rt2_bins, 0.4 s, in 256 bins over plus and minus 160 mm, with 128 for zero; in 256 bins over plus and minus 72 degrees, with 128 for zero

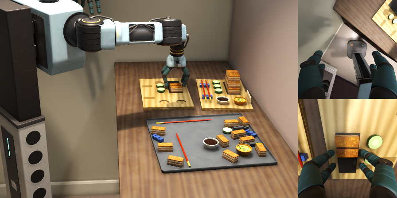R 565 -133 42, 4 7 -100, -82 57 0, 60, tips 19 -38 131, 19 38 131, -19 37 131, -19 -37 131. L 349 219 335, 0 0 -100, 0 -100 0, 112, tips 19 66 131, 19 -66 131, -19 -66 131, -19 66 131. Base. Camera -676 -1403 789, 59 69 -43, 76 -65 2

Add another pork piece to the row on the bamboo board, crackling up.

0 128 126 142 128 128 128 120 128 128 128 128 128 128 128 128 128 128 128 128 128 128 128 128 128 128 0 128 128 128 128 128 128 128 128 128 128 128 128 128 128 128
